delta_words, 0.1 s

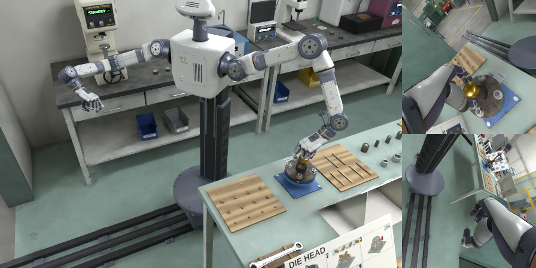R -569 913 1362, -5 97 -25, 98 0 -18, 22, tips 16 21 107, 17 72 108, 7 44 74, -10 40 66, -22 39 60. L 451 945 1045, 0 100 0, 99 0 17, 50, tips 15 -14 124, 24 -79 125, 6 -79 125, -10 -41 64, -22 -39 58. Base. Camera 1906, 0 61 79, 100 1 0

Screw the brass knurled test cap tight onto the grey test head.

R away 1 open 1t500500501i500501500m500500500r500500500l500500500 L right 1 up 1 ccw 27 close 1t500500500i500500500m500500500r500501501l500500501 B500500500
